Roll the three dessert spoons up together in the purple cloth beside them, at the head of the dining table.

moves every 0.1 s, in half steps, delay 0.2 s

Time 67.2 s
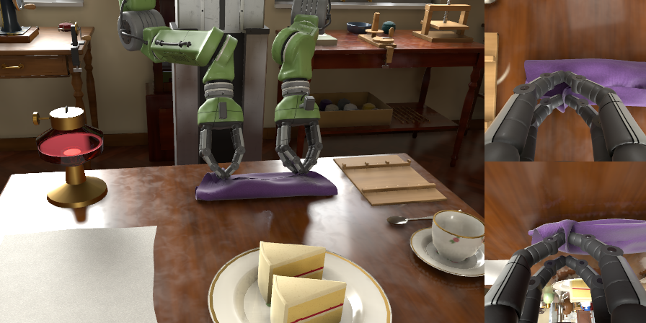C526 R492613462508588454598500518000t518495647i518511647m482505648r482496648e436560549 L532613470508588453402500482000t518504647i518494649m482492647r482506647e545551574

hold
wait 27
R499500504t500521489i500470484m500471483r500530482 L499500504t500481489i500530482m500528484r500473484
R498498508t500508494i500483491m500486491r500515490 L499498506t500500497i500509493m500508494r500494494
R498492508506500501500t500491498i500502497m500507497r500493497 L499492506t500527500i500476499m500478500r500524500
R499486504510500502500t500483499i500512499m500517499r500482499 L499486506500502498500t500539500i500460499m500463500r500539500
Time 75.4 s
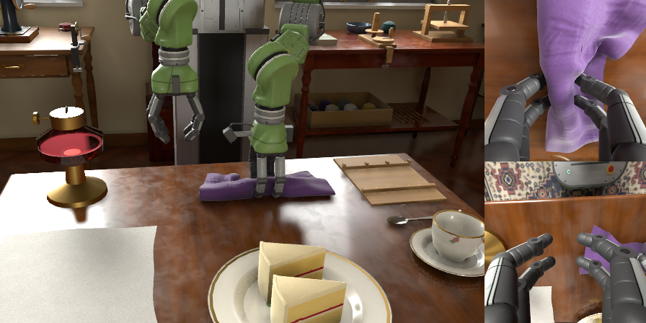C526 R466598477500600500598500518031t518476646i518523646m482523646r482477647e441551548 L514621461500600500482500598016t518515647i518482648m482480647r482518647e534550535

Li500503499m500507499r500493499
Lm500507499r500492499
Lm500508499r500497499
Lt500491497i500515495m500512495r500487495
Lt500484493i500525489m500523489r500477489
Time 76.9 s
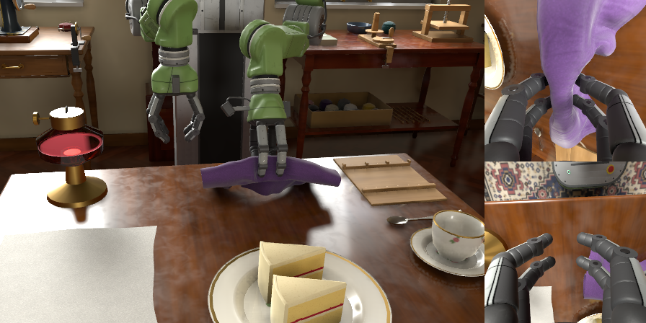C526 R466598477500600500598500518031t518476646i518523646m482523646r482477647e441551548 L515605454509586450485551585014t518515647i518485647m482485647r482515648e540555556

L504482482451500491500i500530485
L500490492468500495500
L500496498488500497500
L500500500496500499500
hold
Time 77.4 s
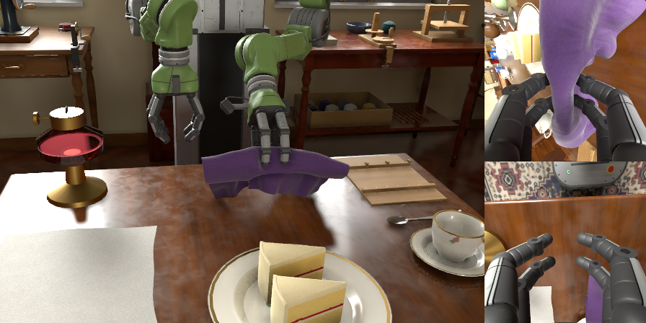C526 R466598477500600500598500518031t518476646i518523646m482523646r482477647e441551548 L516600449513565425489576564014t518515647i518485646m482485646r482516648e543557564

hold
hold
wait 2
L499514504
L498528508
L498538518
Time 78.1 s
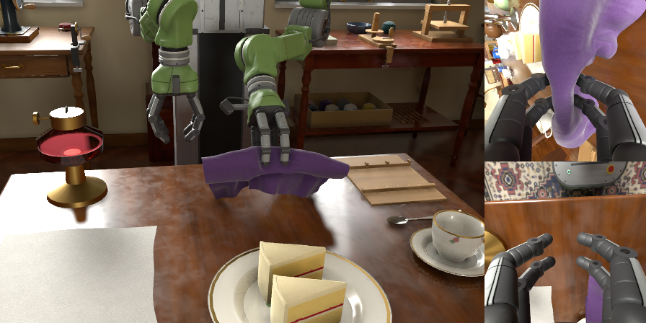C526 R466598477500600500598500518031t518476646i518523646m482523646r482477647e441551548 L516600449513564424489577563014t518515647i518485646m482485646r482516648e544557564

L496542526
L495542534
L493538540
L493534543504500501500
L492530545510500502500
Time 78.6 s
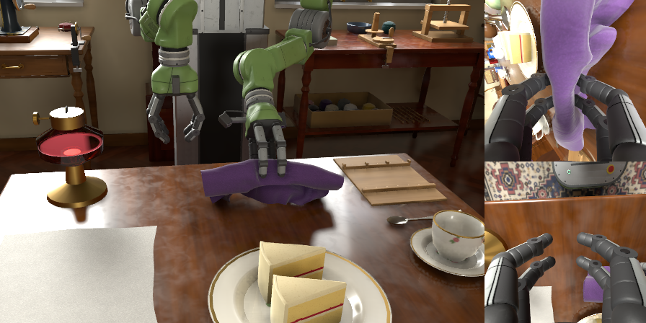C526 R466598477500600500598500518031t518476646i518523646m482523646r482477647e441551548 L515611455514564425489577563014t518515647i518485646m482485646r482516648e546558567

L493524541518500504500
L494518536523500505500
L494512529530500504500
L495510523530500504500
L497506516523500505500
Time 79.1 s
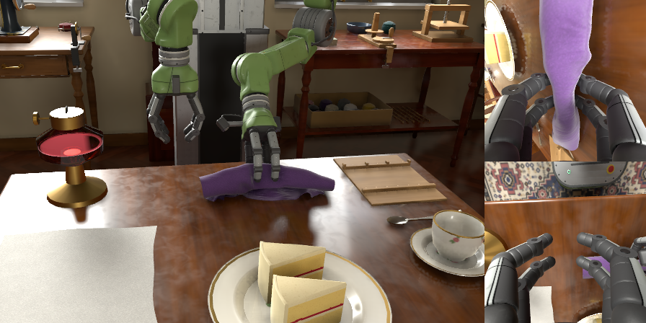C526 R466598477500600500598500518031t518476646i518523646m482523646r482477647e441551548 L513617466512575435487566574014t518515647i518485646m482485646r482516648e547557569

L498504510518500504500
L499504506510500502500
hold
hold
hold
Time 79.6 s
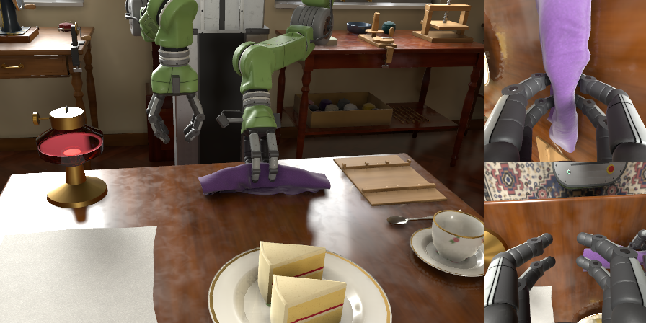C526 R466598477500600500598500518031t518476646i518523646m482523646r482477647e441551548 L512619469509585448485553583014t518515647i518485646m482485646r482516648e546556567

hold
L502500500t500479490i500528486m500527487r500470484
L500498498t500490494i500516493m500514493r500483491
L501498496t500508498i500495499m500494499r500504497
L501496496t500517499i500482500m500482500r500516498
L500492500t500518500i500479501m500480501r500519500
L499486504r500517501
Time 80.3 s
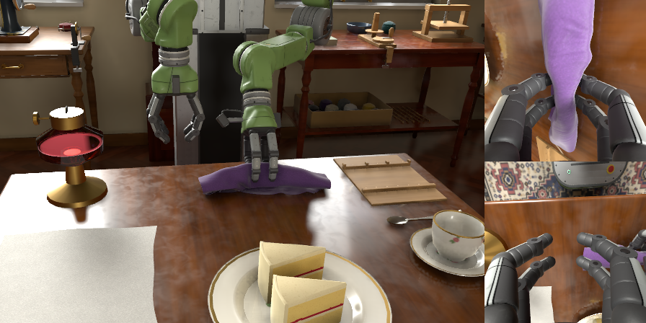C526 R466598477500600500598500518031t518476646i518523646m482523646r482477647e441551548 L512618468509585448485553583017t518518646i518485645m482484645r482517646e545556567

L498478508t500504500i500493500m500494500r500507500
L499470512i500499500m500499500r500501500
L502456521502500498500
L504440528506500501500
L523434536512500503500
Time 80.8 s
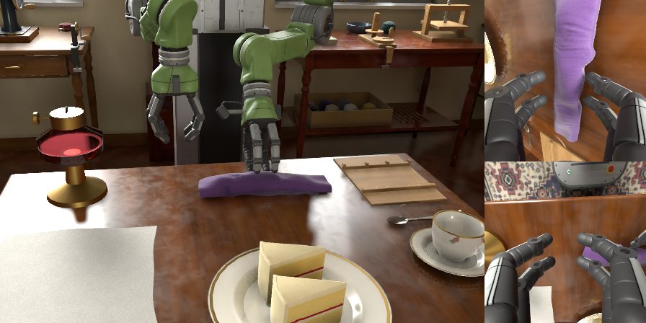C526 R466598477500600500598500518031t518476646i518523646m482523646r482477647e441551548 L512612470509585448485553584051t518534646i518467646m482467646r482534646e547555569

L544438540516500501500
L563450540518500502500
L575460541520500502500
L581468540520500502500e483488531
L581470540520500502500e475498521
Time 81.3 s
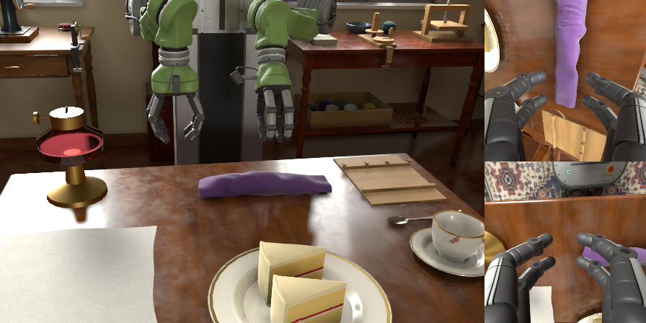C526 R466598477500600500598500518031t518476646i518523646m482523646r482477647e441551548 L523596480507591459484542589050t518533646i518467646m482467646r482533646e548548577

L572474534520498502500e472502504
R500502500 L560478527520498502500e474500488
L545484520520500502500
L532492513520500502500
L517498506
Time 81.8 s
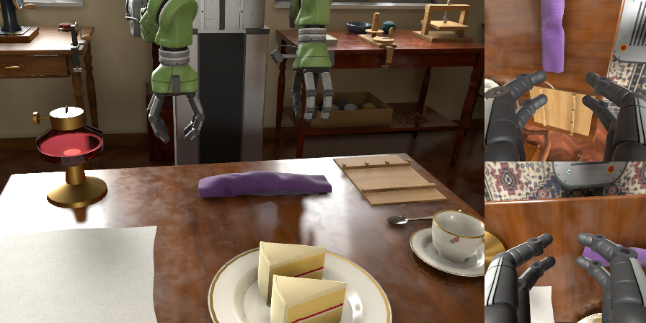C526 R466598477500600500598500518031t518476646i518523646m482523646r482477647e441551548 L541588490504597475483525595050t518533646i518467646m482467646r482533646e542548579

hold
hold
L500500502
hold
L500502502502500500500
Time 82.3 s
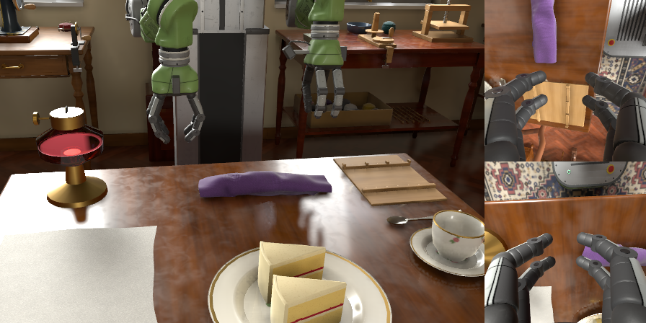C526 R466598477500600500598500518031t518476646i518523646m482523646r482477647e441551548 L544587491503598482483518597050t518533646i518467646m482467646r482533646e541547576

hold
L500502500500500500500
hold
hold
hold
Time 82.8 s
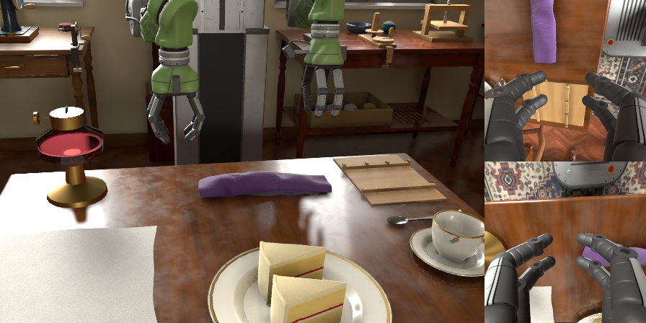C526 R466599477500600500598500518031t518476646i518523646m482523646r482477647e441551548 L544587491503598483483517597050t518533646i518467646m482467646r482533646e541547576

hold
hold
hold
hold
hold
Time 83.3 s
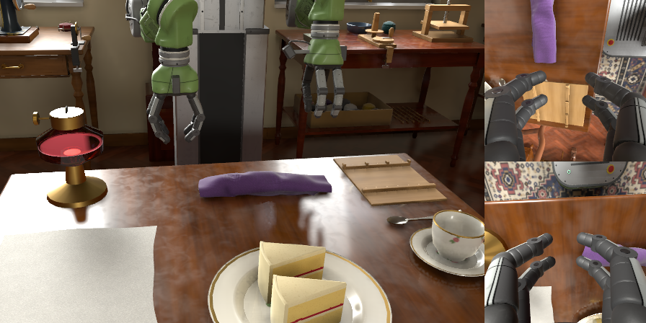C526 R466598477500600500598500518031t518476646i518523646m482523646r482477647e441551548 L544587491503598483483517597050t518533646i518467646m482467646r482533646e541547576

done
